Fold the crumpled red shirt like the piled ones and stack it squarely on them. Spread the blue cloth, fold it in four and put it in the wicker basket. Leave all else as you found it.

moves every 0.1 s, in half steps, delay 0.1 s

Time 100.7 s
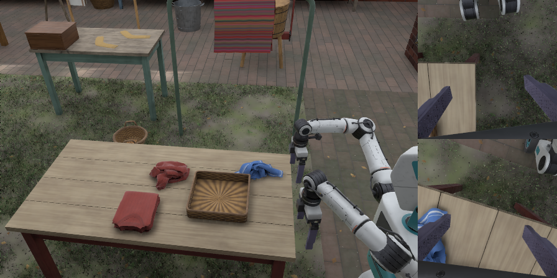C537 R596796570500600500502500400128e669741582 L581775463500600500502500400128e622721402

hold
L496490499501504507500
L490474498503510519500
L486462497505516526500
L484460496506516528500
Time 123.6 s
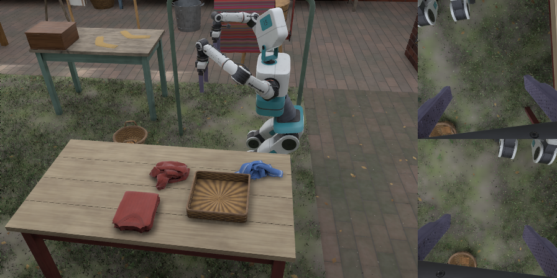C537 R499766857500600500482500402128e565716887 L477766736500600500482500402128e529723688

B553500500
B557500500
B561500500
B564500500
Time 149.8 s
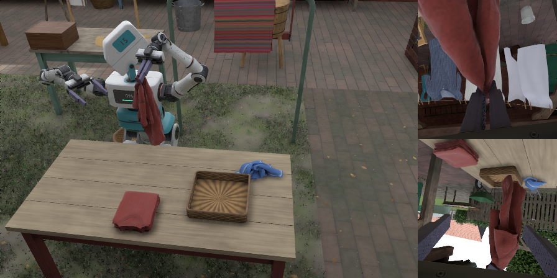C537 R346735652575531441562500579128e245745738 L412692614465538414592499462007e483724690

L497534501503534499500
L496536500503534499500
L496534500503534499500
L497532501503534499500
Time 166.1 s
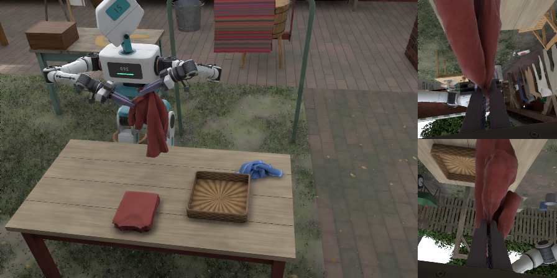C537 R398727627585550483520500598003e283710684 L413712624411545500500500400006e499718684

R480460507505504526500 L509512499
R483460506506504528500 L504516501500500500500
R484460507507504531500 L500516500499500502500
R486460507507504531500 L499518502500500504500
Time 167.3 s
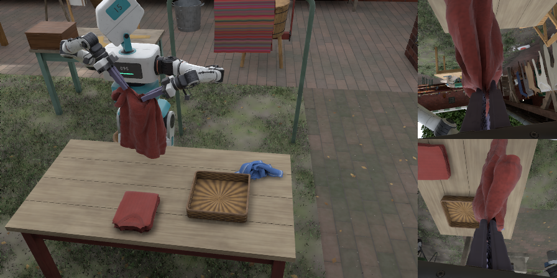C537 R393708630550585486527500596003e312680689 L412721626409540500500500400027e502723689

L498500499500500500523
hold
L504498500500500500510
L525504497
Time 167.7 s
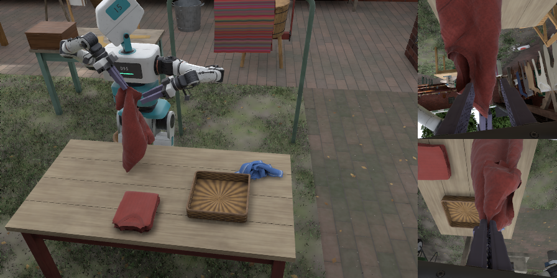C537 R393708630550585486527500596003e311680689 L412721626409540500500500400052e502723689

L550510494500498500514
L568518493499498502500
L576526494499498502504
R500500500 L576536498501498503500
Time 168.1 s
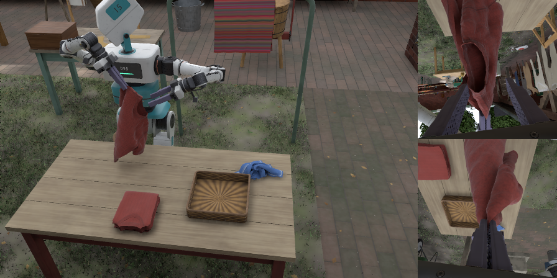C537 R393708630550585486527500596003e311680689 L425725624408540498502500400070e505724694

L575544502501496503500
L573556506499496502500
L567564510499496502500
L558568510
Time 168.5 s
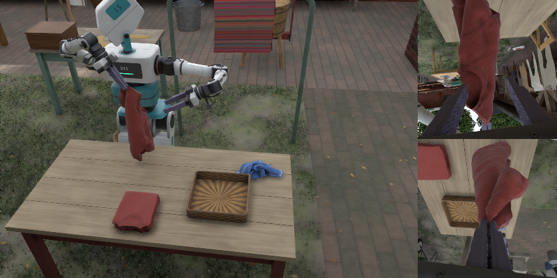C537 R393708630550585486527500596003e311681689 L441737625407537496505500400070e508726702

L551570514499498502500
L540566514499496502500
L529556514
L516532509
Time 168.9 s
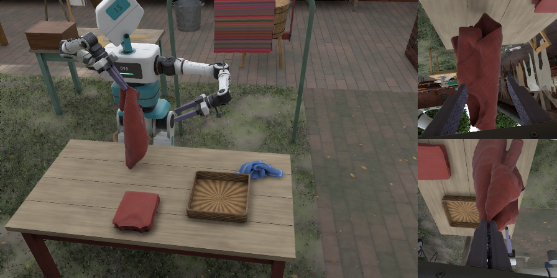C537 R393708630550585486527500596003e311681689 L451752629407536493507500400070e510727708

hold
hold
hold
hold
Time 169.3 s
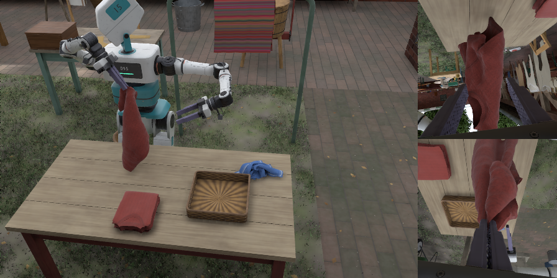C537 R393708630550585486527500596003e311681689 L451752629407536494507500400070e510727708

hold
hold
hold
hold
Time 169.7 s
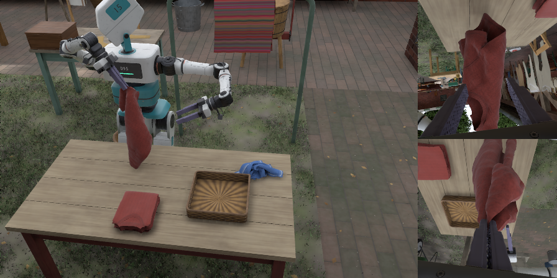C537 R393708630550585486527500596003e311681689 L451752629407536494507500400070e510727708

hold
hold
hold
hold
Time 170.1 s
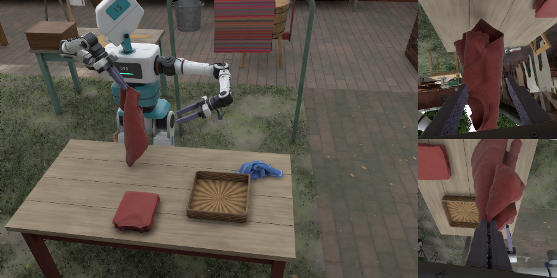C537 R393708630550585486527500596003e311681689 L451752629407536494507500400070e510727708

hold
hold
hold
hold
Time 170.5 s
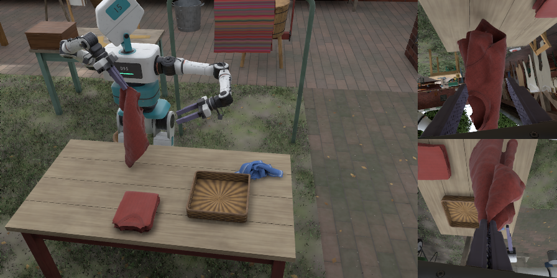C537 R393708630550585486527500596003e311681689 L451752629407536494507500400070e510727708

hold
hold
hold
hold
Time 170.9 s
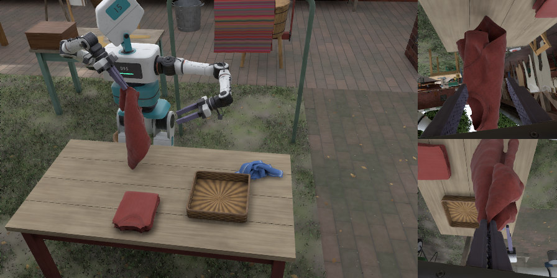C537 R393708630550585486527500596003e311681689 L451752629407536494507500400070e510727708

hold
hold
hold
hold
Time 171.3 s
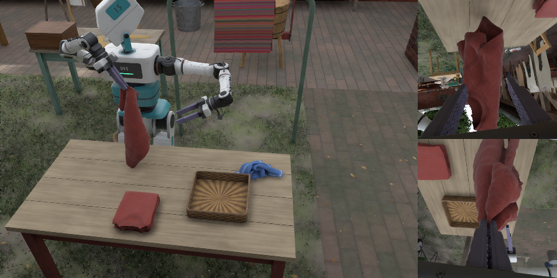C537 R393708630550585486527500596003e311681689 L451752629407536494507500400070e510727708

hold
hold
hold
hold
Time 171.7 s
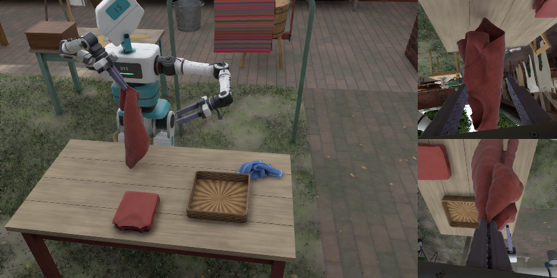C537 R393708630550585486527500596003e311681689 L451752629407536494507500400070e510727708

hold
hold
hold
hold
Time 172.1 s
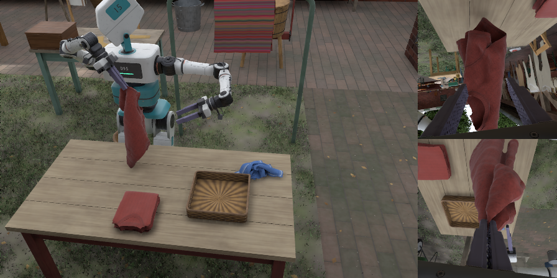C537 R393708630550585486527500596003e311681689 L451752629407536494507500400070e510727708

hold
hold
hold
hold
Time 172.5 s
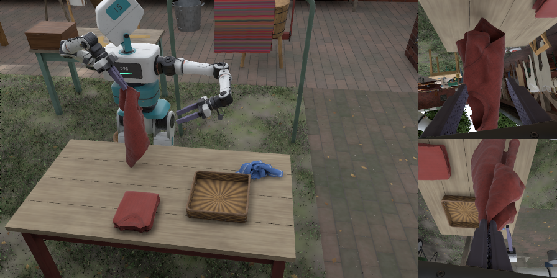C537 R393708630550585486527500596003e311681689 L451752629407536494507500400070e510727708

hold
hold
hold
hold
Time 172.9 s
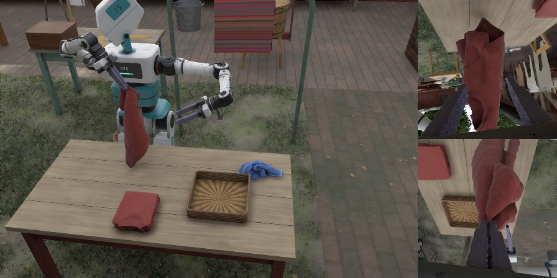C537 R393708630550585486527500596003e311681689 L451752629407536494507500400070e510727708

hold
hold
hold
hold
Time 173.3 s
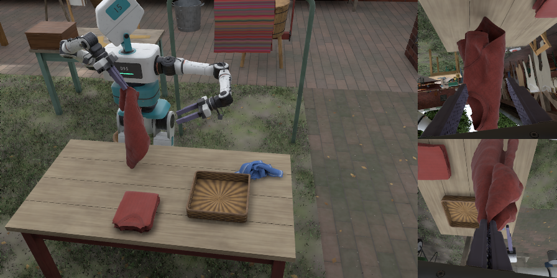C537 R393708630550585486527500596003e311681689 L451752629407536494507500400070e510727708

hold
hold
R497502503504510500500 L499498502
R495502507512522498500 L499494502
R495502507513528499500 L500492500
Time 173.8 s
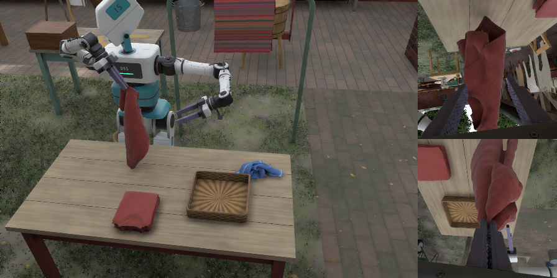C537 R392709630550586485534496594003e310680690 L451751629407536494507500400070e510727708

R495504507513528499500 L500492500502502501500
R495504507515528500500 L499492502
R495504507515528500500 L497492501
R497504507515528500500e502488512 L499492502
